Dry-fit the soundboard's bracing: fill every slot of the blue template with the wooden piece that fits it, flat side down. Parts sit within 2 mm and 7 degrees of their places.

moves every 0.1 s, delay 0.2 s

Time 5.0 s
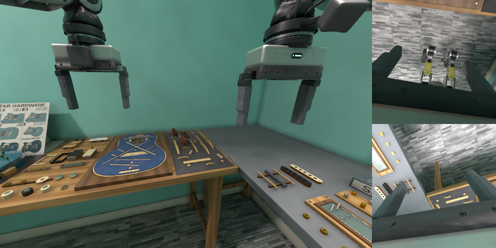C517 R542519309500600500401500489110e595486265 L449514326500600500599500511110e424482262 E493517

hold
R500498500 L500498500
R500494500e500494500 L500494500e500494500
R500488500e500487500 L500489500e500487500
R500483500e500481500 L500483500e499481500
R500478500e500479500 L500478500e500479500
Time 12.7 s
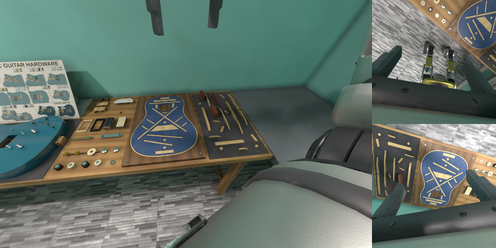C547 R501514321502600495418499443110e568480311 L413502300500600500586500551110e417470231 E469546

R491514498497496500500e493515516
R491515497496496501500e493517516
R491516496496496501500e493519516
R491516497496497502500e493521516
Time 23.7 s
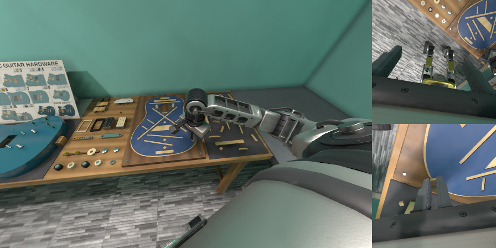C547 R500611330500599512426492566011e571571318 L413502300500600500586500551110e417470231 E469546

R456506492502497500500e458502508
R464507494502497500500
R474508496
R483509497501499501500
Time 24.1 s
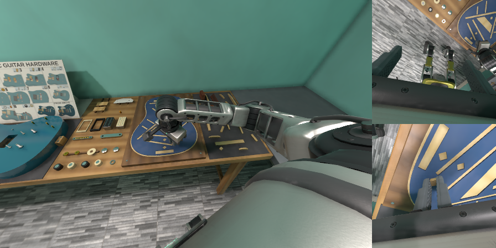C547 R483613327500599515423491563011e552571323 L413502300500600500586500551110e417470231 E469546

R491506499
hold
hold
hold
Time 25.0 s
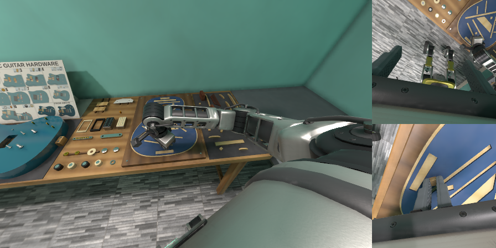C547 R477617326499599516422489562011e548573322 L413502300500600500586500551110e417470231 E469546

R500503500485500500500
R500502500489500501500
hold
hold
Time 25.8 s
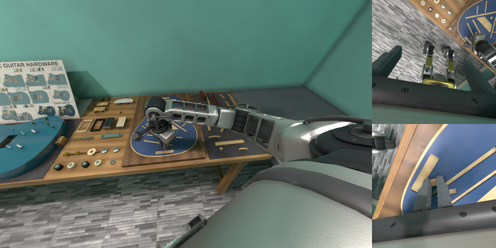C547 R477617326499600500422500563020e548572322 L413502300500600500586500551110e417470231 E469546

R500498501
R504488500
R510477500501502500500e508488508
R526476501501507499500e524483509
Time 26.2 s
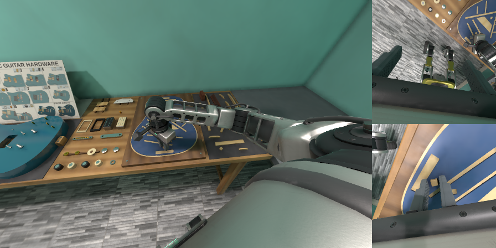C547 R477617326499600499422500563020e549572322 L413502300500600500586500551110e417470231 E469546

R541481501500512499500e540479507
R550487500499514500500e551478502
R552492500499514500500
R553495500500514500500
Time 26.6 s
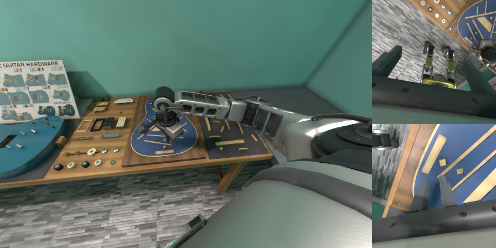C547 R492607326500600500432499574020e564563325 L413502300500600500586500551110e417470231 E469546

R553497500500514500500
R553499500500514499500
R553501501499515499500
R553503501499515500500
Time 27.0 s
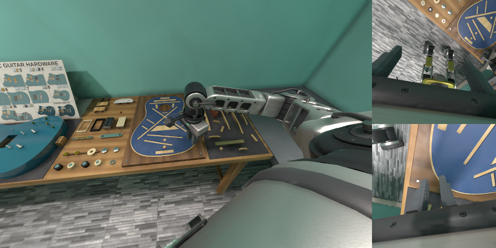C547 R512605326499600501447499585020e587555318 L413502300500600500586500551110e417470232 E469546

R553504501500514500500
R552505500500514500500
R552506500500514499500
R552509501500514499500
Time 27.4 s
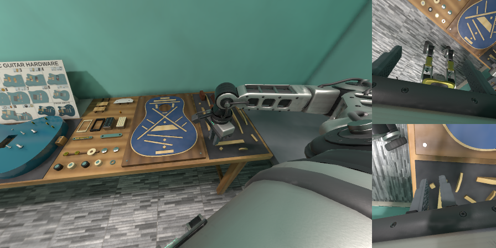C547 R535607326500600500466500594020e605538306 L413502300500600500586500551110e416470232 E469546

R551511501500514500500
R546514501500512500500
R538517501500510500500
R525518500500507500500
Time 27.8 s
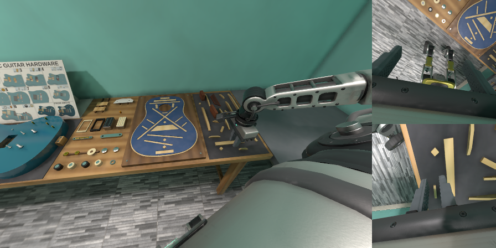C547 R556611326500600500487500599020e612520295 L413502300500600500586500551110e417470232 E469546

R514516500500504500500
R506509500
R501503500
hold
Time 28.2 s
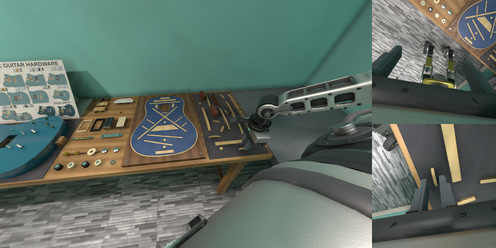C547 R566618326500600500495500600020e612518294 L413502300500600500586500551110e417470231 E469546

hold
R500504500500500500497
R500508500
R500510500
R500508500
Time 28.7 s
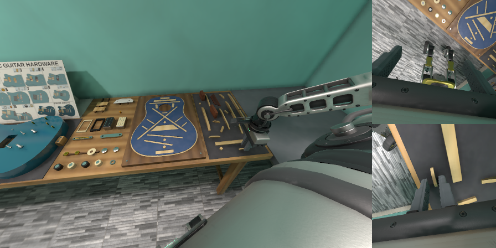C547 R566619326500600500495500600017e612519295 L413502300500600500586500551110e417470232 E469546

R500505500
hold
hold
hold
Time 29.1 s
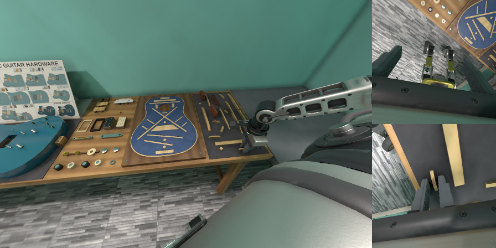C547 R566622326500600500495500600017e612520295 L413502300500600500586500551110e417470231 E469546

R500500500500501500483
hold
hold
hold
R495494503500498500500
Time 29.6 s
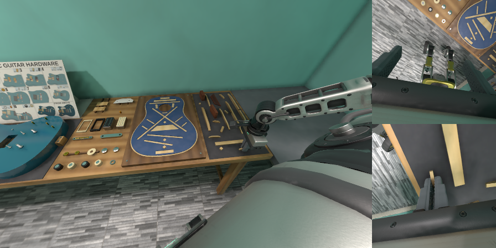C547 R566622326500600500496500600005e612520295 L413502300500600500586500551110e417470231 E469546

R487483507501495500500
R475478513501492500500
R463479519501488499500
R454484524502484499500
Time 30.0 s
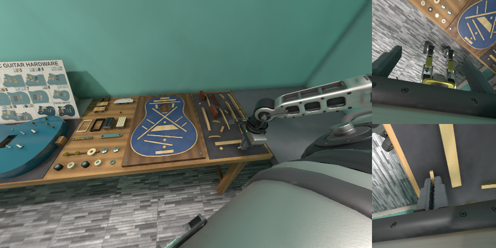C547 R561616329500600501490499599005e611522296 L413502300500600500586500551110e417470232 E469546

R450489526502483500500
R450493526502483500500
R450495526502483499500
R449497526503483499500
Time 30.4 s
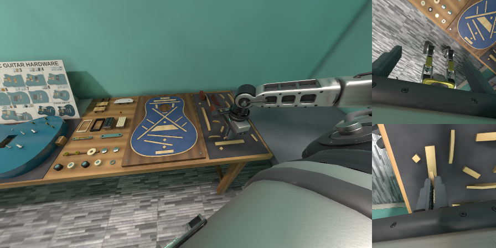C547 R543611338500600503469497595005e604541307 L413502300500600500586500551110e417470231 E469546

R449498526503483499500
R449501526502483499500
R449503526502483499500
R453505524502484499500
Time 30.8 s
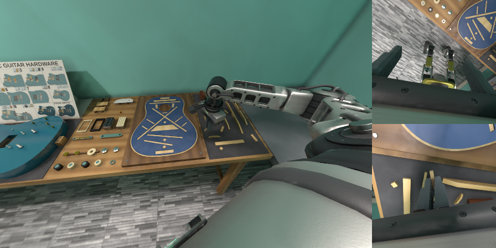C547 R522610350501600506446495584005e585557319 L413502300500600500586500551110e417470231 E469546

R459507521502486499500
R469509516502490500500
R479510511502493500500
R489509506501496500500
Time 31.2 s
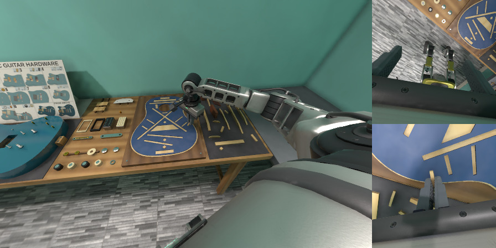C547 R503612360501600508429495570005e567561325 L413502300500600500586500551110e417470231 E469546

hold
hold
hold
R500500500
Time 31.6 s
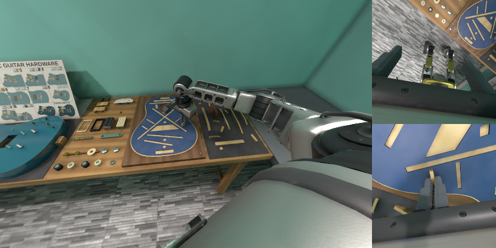C547 R499615362501600509426494566005e563562326 L413502300500600500586500551110e417470231 E469546

hold
R500502500
R500504500
R501504499
R501502498
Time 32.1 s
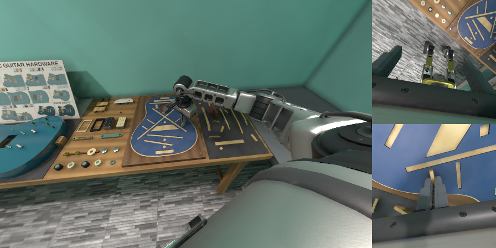C547 R499616362500600509426494567005e563563325 L413502300500600500586500551110e417470232 E469546

R500502499498500499500
R499502499496500498500
R499502500494500499500
R499502500493500502500
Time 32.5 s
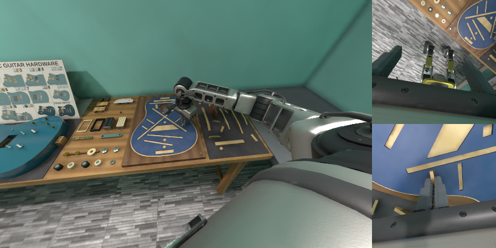C547 R499617361501600508426496567005e562563326 L413502300500600500586500551110e417470232 E469546

hold
hold
R499500500500500501500
hold
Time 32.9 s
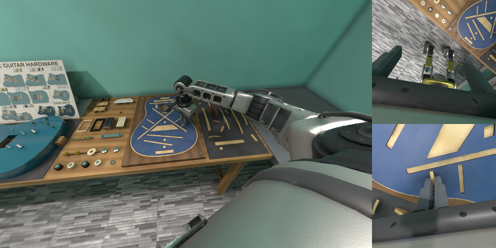C547 R498617362500600500426500567005e561563326 L413502300500600500586500551110e416470231 E469546

hold
R500500500500500500524
hold
R500500500
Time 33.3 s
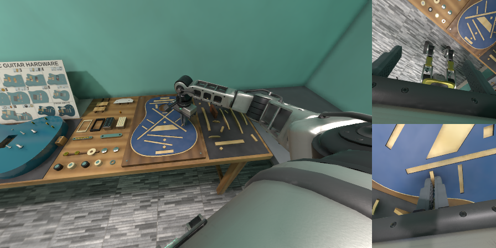C547 R498617362499600500426499567022e562563326 L413502300500600500586500551110e417470231 E469546

hold
R501498500
R505487498500502499500
R511476495500504499500
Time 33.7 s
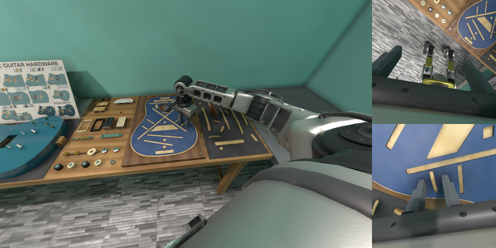C547 R499617361499600500426499567029e562563326 L413502300500600500586500551110e417470231 E469546

R526475488500510500500
R541481481500516500500
R550490477499519500500
R551496476499520500500
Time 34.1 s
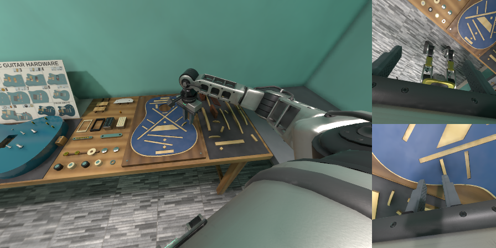C547 R509608357500600501436499577029e573559324 L413502300500600500586500551110e417470232 E469546

R551501476499520500500
R551504476500519500500
R550508476500519500500
R549512476500519500500
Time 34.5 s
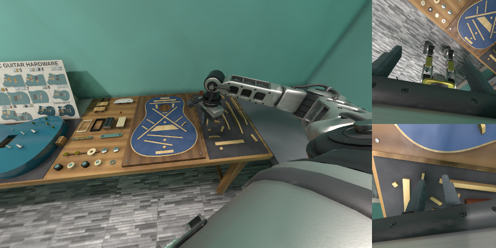C547 R533608345500600501463499593029e595550314 L413502300500600500586500551110e417470232 E469546

R544517479499517500500
R538520482499514500500
R525521488500510500500
R514519494500505499500
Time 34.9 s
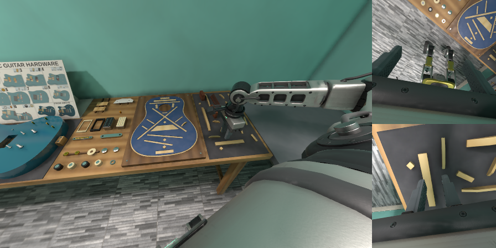C547 R549614337500600500484500599029e608534303 L413502300500600500586500551110e417470232 E469546

R505512498
hold
R500500500500500500500
hold
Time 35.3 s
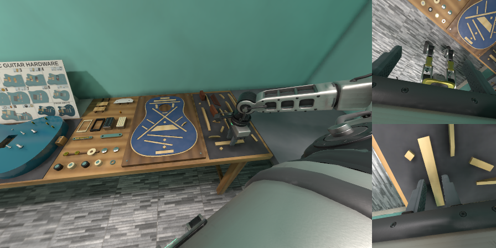C547 R553620335500600500489500599029e608533302 L413502300500600500586500551110e417470231 E469546

hold
R499503500
R499507500
R500508500
R501506500500501500500
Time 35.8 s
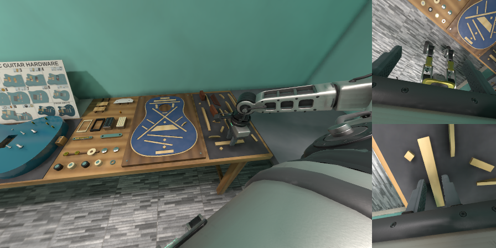C547 R552621335500600500489500599029e608534302 L413502300500600500586500551110e417470232 E469546

R500504500
R500502500500500500500
hold
hold
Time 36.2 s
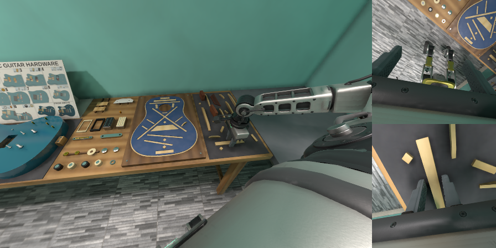C547 R553623335500600500489500599029e608535303 L413502300500600500586500551110e417470231 E469546

hold
R500500500500500500471
hold
hold
hold
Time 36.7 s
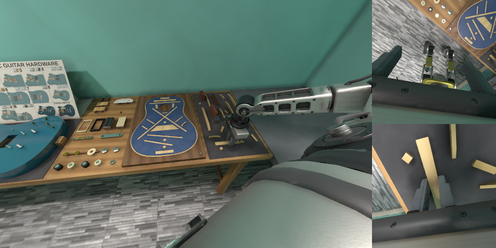C547 R553623335500600500489500599017e608535303 L413502300500600500586500551110e417470231 E469546

R499498501
R494489504
R487480509
R475476516501500500500
R466478522
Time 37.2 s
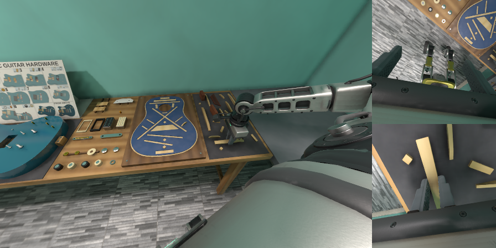C547 R549617338500600500489500599017e607536303 L413502300500600500586500551110e417470232 E469546

R460481526501500499500e473535523
R458484527502500499500e466532526
R457487528
R457490528502500500500
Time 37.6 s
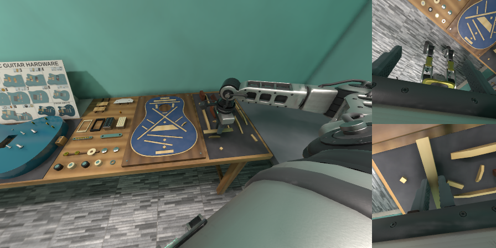C547 R534610348501600502489498599017e597549312 L413502300500600500586500551110e417470231 E469546

R457492528502500500500
R457493528502500500500
R457494528502500500500
R456495528502500500500
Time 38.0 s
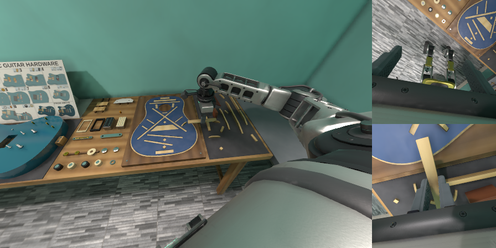C547 R516606360501600504489496599017e578558322 L413502300500600500586500551110e417470231 E469546

R456498528502500500500
R457500528502500500500
R463506524502500500500
R471509519502500500500
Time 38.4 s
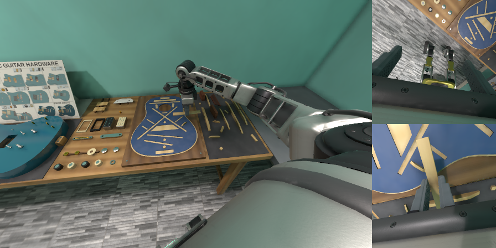C547 R495605373502600506489495599017e556558329 L413502300500600500586500551110e417470231 E469546

R484508511
hold
R500501501
hold
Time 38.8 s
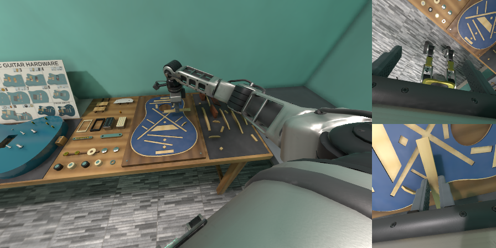C547 R489607377502600507489493599017e546557330 L413502300500600500586500551110e417470231 E469546

hold
hold
B508500500
B522500500
B538500500
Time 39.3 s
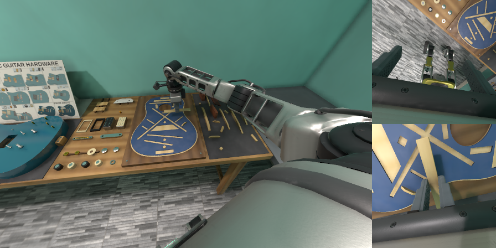C546 R489607377502600508489493599017e546557330 L413502300500600500586500551110e417470231 E469546

B550500500
B557500500
B559500500
B556500500
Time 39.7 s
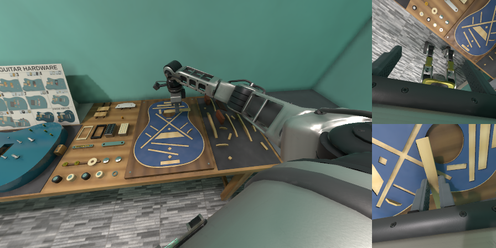C547 R489608377502600507489493599017e546557330 L413502300500600500586500551110e417470231 E469546

B548500500
B536500500
B521500500
hold
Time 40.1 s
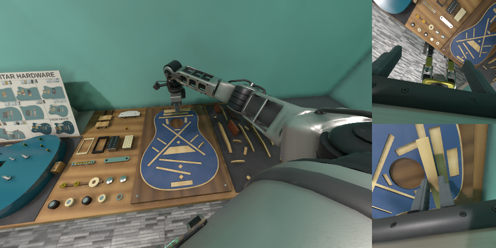C547 R490608377502600507489493599017e546557329 L413502300500600500586500551110e417470231 E469546

hold
hold
hold
R500501501
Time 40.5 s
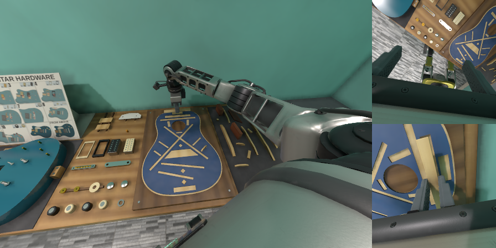C546 R489607377502600507489493599017e546557330 L413502300500600500586500551110e416470232 E469546

hold
hold
hold
R500510501
R500518502
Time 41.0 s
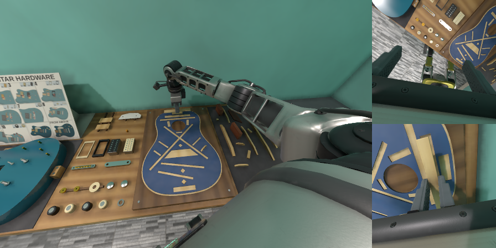C547 R489608377502600507489493599017e546557330 L413502300500600500586500551110e417470232 E469546

R500520502
R499515502
R499509501
hold
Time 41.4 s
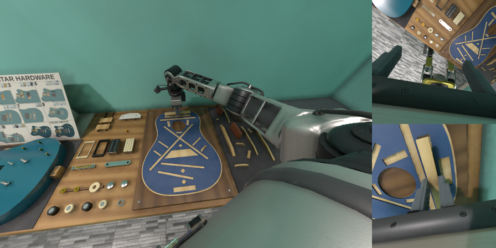C547 R489615378502600507489493599017e545559329 L413502300500600500586500551110e417470231 E469546

hold
hold
R501502501
R501505501
R499505499499500500500
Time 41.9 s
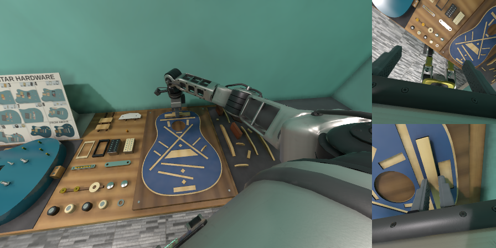C547 R489616378502600507489493599017e544560329 L413502300500600500586500551110e417470232 E469546

R498503498498500500500
R498502499496500500500
R499501500494500501500
R500500501
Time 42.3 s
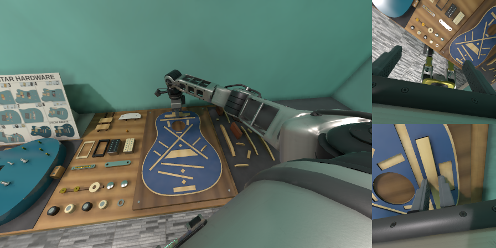C547 R489617378502600505489495599017e543560329 L413502300500600500586500551110e417470232 E469546

R500500501498500501500
R500500500
R500500500500500501500
hold
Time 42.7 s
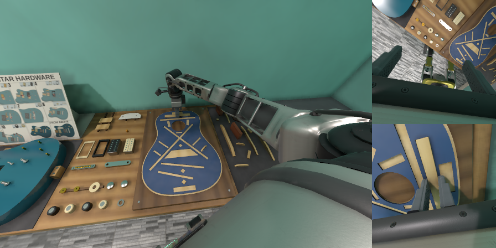C547 R489618378501600500489500599017e541559329 L413502300500600500586500551110e417470232 E469546

hold
R500500500500500500510
R500500500500500500509
hold
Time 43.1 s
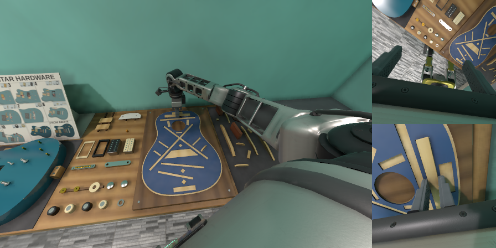C547 R489618378500600500489500599017e542559329 L413502300500600500586500551110e417470232 E469546

hold
R502498500
R508489499
R516481499500501500500
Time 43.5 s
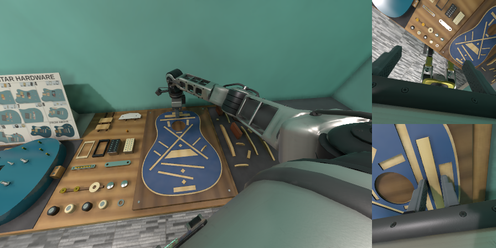C547 R489617378500600500489500599026e542559329 L413502300500600500586500551110e417470232 E469546

R530479499500503500500
R543483497500504500500
R551489497500504500500
R552494497499503500500
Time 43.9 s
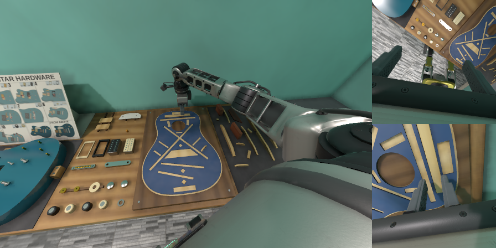C547 R501609377500600500493500600026e555558329 L413502300500600500586500551110e417470232 E469546

R552498497499503500500
R552502497500504500500
R552506497500504500500
R550510497500504499500
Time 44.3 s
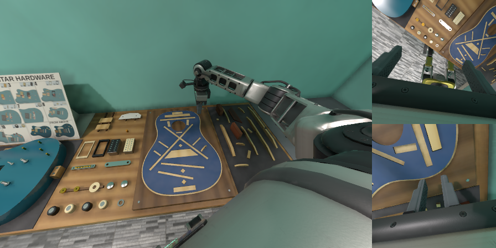C547 R523608376500600500498500600026e575556325 L413502300500600500586500551110e417470232 E469546

R544514497500503500500
R535518498499502500500
R523519499499502500500
R512518499
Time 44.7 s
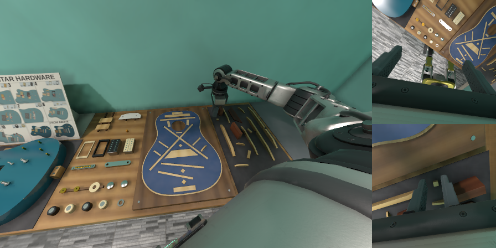C547 R542614375500600500502500600026e587554318 L413502300500600500586500551110e416470232 E469546

R505511499
hold
hold
hold
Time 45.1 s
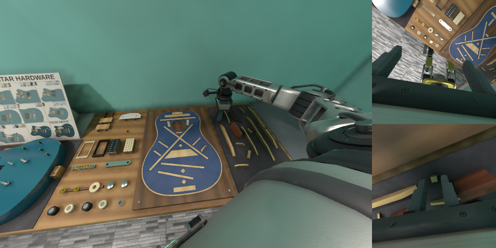C547 R545619374500600500504500600026e588554317 L413502300500600500586500551110e417470232 E469546

R500503501501501500497
R500507501
R500509500
R500507499
R500504499
